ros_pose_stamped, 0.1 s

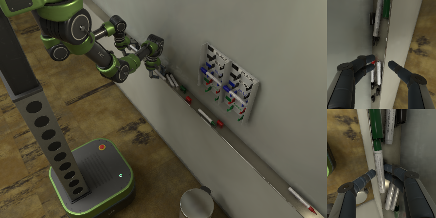R 572 4 11, 40 0 -92, 92 0 40, 17, tips 0 -21 146, 12 13 147, -12 13 147. L 531 216 66, 62 0 -79, -79 1 -62, 29, tips 0 24 145, 12 -22 146, -12 -23 147. Base. Camera -121 -1077 1153, 36 55 -75, 82 -57 -2
right_pose: {position: {x: 0.5723, y: 0.0040, z: 0.0105}, orientation: {x: 0.692, y: 0.692, z: 0.145, w: 0.143}}
right_gripper: {position: 0.0173}
right_thumb: {thumb_x: 0.0000, thumb_y: -0.0214, thumb_z: 0.1457}
right_index: {index_x: 0.0115, index_y: 0.0129, index_z: 0.1471}
right_middle: {middle_x: -0.0115, middle_y: 0.0129, middle_z: 0.1471}
left_pose: {position: {x: 0.5310, y: 0.2158, z: 0.0656}, orientation: {x: -0.666, y: 0.671, z: -0.229, w: 0.233}}
left_gripper: {position: 0.0289}
left_thumb: {thumb_x: 0.0000, thumb_y: 0.0235, thumb_z: 0.1454}
left_index: {index_x: 0.0115, index_y: -0.0222, index_z: 0.1465}
left_middle: {middle_x: -0.0115, middle_y: -0.0226, middle_z: 0.1468}
base: {forward: 0.0000, left: 0.0000, turn_left: 0.000}

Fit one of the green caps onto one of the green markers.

right_pose: {position: {x: 0.5701, y: 0.0035, z: 0.0097}, orientation: {x: 0.693, y: 0.693, z: 0.142, w: 0.141}}
right_gripper: {position: 0.0025}
right_thumb: {thumb_x: 0.0000, thumb_y: -0.0198, thumb_z: 0.1453}
right_index: {index_x: 0.0115, index_y: 0.0064, index_z: 0.1467}
right_middle: {middle_x: -0.0115, middle_y: 0.0065, middle_z: 0.1466}
left_thumb: {thumb_x: 0.0000, thumb_y: 0.0236, thumb_z: 0.1453}
left_index: {index_x: 0.0115, index_y: -0.0223, index_z: 0.1464}
left_middle: {middle_x: -0.0115, middle_y: -0.0219, middle_z: 0.1468}
